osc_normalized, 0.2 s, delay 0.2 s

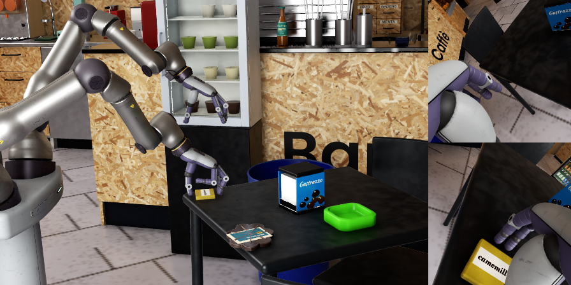R 595 104 759, 0 1 -100, 99 17 0, 74, tips 17 6 137, 27 96 138, 5 97 138, -11 30 88. L 582 304 942, 0 0 -100, -100 0 0, 106, tips 17 12 136, 28 -115 137, 5 -116 138, -18 -116 134. Camera 844 -1877 1434, -10 96 -25, 99 10 -4

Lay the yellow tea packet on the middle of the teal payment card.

[0.001, 0.003, 0.018, 0.000, 0.000, 0.000, -0.28, -0.001, 0.044, 0.006, -0.003, -0.024, 0.000, 0.000, -0.038, 0.004, 0.000, 0.000, 0.000, 0.000, 0.000, 0.000, 0.000, 0.000, 0.000, -1.00, 0.000, 0.000, 0.000, 0.000, 0.000, 0.000, 0.000, 0.000, 0.000, 0.000, 0.000, 0.000]
